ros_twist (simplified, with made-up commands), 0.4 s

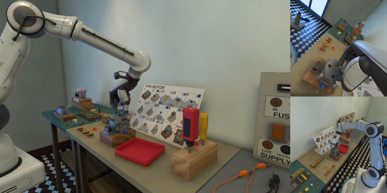R 532 -158 135, 1 3 -100, 21 98 3, 0, tips 24 51 155, 26 81 157, 9 62 94, -14 59 84, -30 58 76. Base. Camera -80 -742 366, 81 56 -17, 57 -82 -1

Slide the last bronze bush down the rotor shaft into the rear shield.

twist: {linear: {x: 0.000, y: 0.000, z: 0.000}, angular: {x: 0.00, y: 0.00, z: 0.00}}
gripper: {position: 0.004}
thumb: {thumb_x: 0.000, thumb_y: -0.007, thumb_z: 0.001}
index: {index_x: 0.000, index_y: 0.013, index_z: 0.001}
middle: {middle_x: 0.000, middle_y: -0.003, middle_z: 0.008}
ring: {ring_x: 0.001, ring_y: -0.005, ring_z: 0.008}
little: {little_x: -0.003, little_y: 0.000, little_z: 0.002}
cmd_vel: {linear: {x: 0.000, y: 0.000}, angular: {z: 0.000}}
